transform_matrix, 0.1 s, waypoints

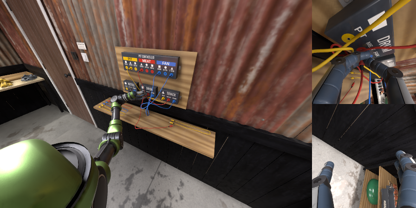R 383 -244 738, 85 -24 -47, 23 -63 74, 126, tips 0 -75 146, 12 74 147, -12 74 147. L 748 472 1083, 80 -57 -20, -16 -51 84, 0, tips 0 6 142, 12 4 141, -12 -12 148. Base. Head 27 34. Camera 110 42 1515, 73 38 -57, 46 -89 0
right matrix: 0.477 0.228 0.849 0.383 0.736 -0.631 -0.245 -0.244 0.480 0.742 -0.469 0.738; gripper: 0.126; thumb: 0.000 -0.075 0.146; index: 0.012 0.074 0.147; middle: -0.012 0.074 0.147
left matrix: 0.578 -0.156 0.801 0.748 0.646 -0.513 -0.566 0.472 0.499 0.844 -0.196 1.083; gripper: 0.000; thumb: 0.000 0.006 0.142; index: 0.012 0.004 0.141; middle: -0.012 -0.012 0.148
base: 0.000 0.000 0.000
head: 0.478 0.600

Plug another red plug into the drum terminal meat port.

right matrix: 0.475 0.231 0.849 0.383 0.737 -0.632 -0.240 -0.244 0.481 0.740 -0.470 0.738
left matrix: 0.576 -0.156 0.802 0.757 0.646 -0.514 -0.564 0.470 0.500 0.844 -0.196 1.082; thumb: 0.000 -0.021 0.124; index: 0.012 0.018 0.133; middle: -0.012 0.021 0.129
base: 0.000 0.001 0.000
head: 0.479 0.603
